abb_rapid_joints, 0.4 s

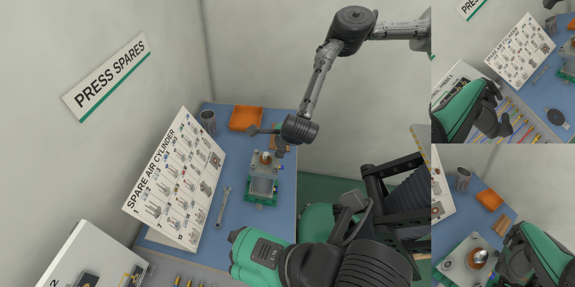R joints 94 2 -107 79 84 -108 158, 440 -2 203, -1 1 -100, 13 -99 -1, 8, tips 17 30 106, 18 64 108, 6 44 74, -10 40 66, -21 39 60. L joints 41 85 -35 113 82 -59 11, 468 353 301, 0 0 -100, -96 28 0, 18, tips 16 -23 106, 17 -67 108, 6 -43 74, -10 -40 66, -21 -39 59. Torso joints 360. Base. Camera 475 453 729, 25 -63 -74, -96 -26 -10
T_ROB_R: MoveAbsJ [94.4,2.0,-107.0,79.5,83.5,-108.2,158.4], vmax, fine, tool0;
T_ROB_R: g_MoveTo 8.3;
T_ROB_R: Set_thumb [17.1,30.4,106.3];
T_ROB_R: Set_index [17.6,63.6,107.7];
T_ROB_R: Set_middle [6.5,43.8,73.9];
T_ROB_R: Set_ring [-9.7,40.5,66.2];
T_ROB_R: Set_little [-21.5,39.1,59.5];
T_ROB_L: MoveAbsJ [41.0,84.7,-34.7,112.5,81.6,-59.4,10.5], vmax, fine, tool0;
T_ROB_L: g_MoveTo 17.8;
T_ROB_L: Set_thumb [16.3,-22.5,106.4];
T_ROB_L: Set_index [17.2,-67.2,107.6];
T_ROB_L: Set_middle [6.3,-43.5,74.1];
T_ROB_L: Set_ring [-9.5,-39.9,66.1];
T_ROB_L: Set_little [-21.4,-39.1,59.5];
Set_torso [360.1];
Set_base [0.0,0.0,0.0];

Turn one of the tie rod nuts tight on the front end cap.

T_ROB_R: MoveAbsJ [100.9,17.4,-111.4,101.0,71.6,-97.7,139.3], vmax, fine, tool0;
T_ROB_R: g_MoveTo 8.1;
T_ROB_R: Set_thumb [17.3,30.5,106.3];
T_ROB_R: Set_index [17.5,63.5,107.5];
T_ROB_R: Set_middle [6.4,43.1,73.4];
T_ROB_R: Set_ring [-9.7,40.4,65.9];
T_ROB_R: Set_little [-21.1,39.2,59.0];
T_ROB_L: MoveAbsJ [42.4,68.0,-40.3,116.4,56.3,-67.8,33.5], vmax, fine, tool0;
T_ROB_L: g_MoveTo 10.6;
T_ROB_L: Set_thumb [17.5,-27.8,106.7];
T_ROB_L: Set_index [17.4,-63.8,107.3];
T_ROB_L: Set_middle [6.3,-43.5,74.2];
T_ROB_L: Set_ring [-9.6,-39.8,66.1];
T_ROB_L: Set_little [-21.2,-39.1,59.5];
Set_torso [365.0];
Set_base [0.0,-0.1,0.0];
